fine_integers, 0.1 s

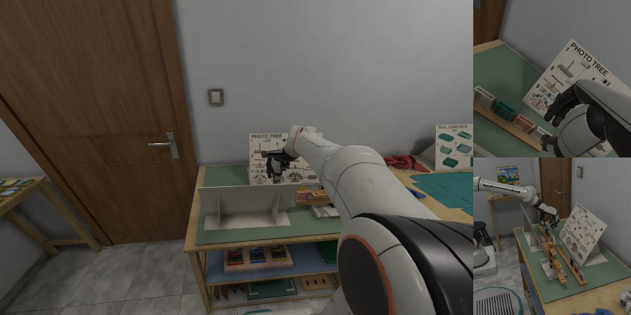R 588 -79 159, -1 -1 -100, 100 0 -1, 26, tips 21 43 176, 33 90 178, 9 90 178, -14 57 93, -31 55 85. Base. Camera 30 148 635, 84 -8 -53, -9 -100 0
58785,-7874,15869,-22257,-22157,232,2616,2082,4256,17628,3323,8986,17821,852,9018,17789,-1394,5716,9337,-3052,5549,8473,0,0,0

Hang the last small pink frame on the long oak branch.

60421,-5355,13897,-22240,-22222,75,2576,2091,4247,17631,3302,9017,17827,852,8949,17793,-1400,5715,9335,-2939,5546,8412,0,1,1
